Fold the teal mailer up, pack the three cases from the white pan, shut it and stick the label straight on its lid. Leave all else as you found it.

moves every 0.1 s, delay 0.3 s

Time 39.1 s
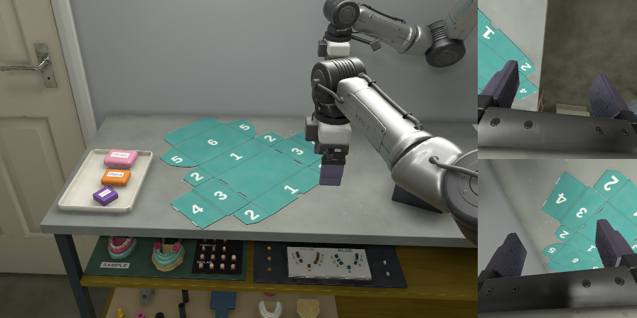C534 R562621533500600500495500400094e639601546 L540620426500600500495500400094e573578351

hold
R500497500 L500497500
R500490500e500491500 L500490500e500491500
R500482500e500482500 L500482500e500482500
R499477500e500477500 L499477500e500477500
R500478500e500478500 L500477500e500478500
R500481500e501479500 L500481500e500479500
R500489500e502485500 L500489500e501486500
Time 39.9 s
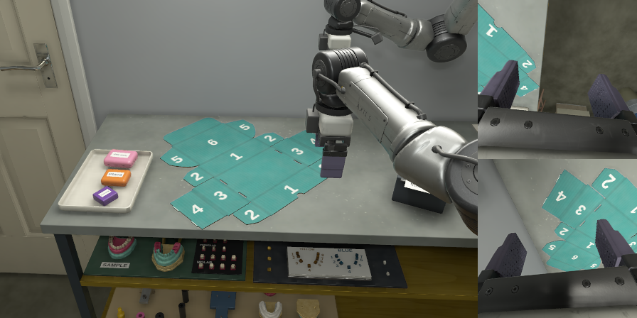C534 R562614533500600500495500400094e639595546 L540613426500600500495500400094e572572351

Re501494500
R501500500
hold
hold
L500500500
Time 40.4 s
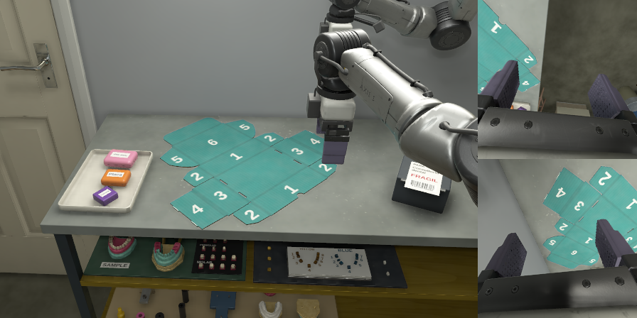C534 R562609533500600500495500400094e639588546 L540608426500600500495500400094e573566351

R500500499
R500502496500499500500
R500504491500497500500
R500507484501495499500
R501509477501493499500e496502496
R502512471501491499500e496502496
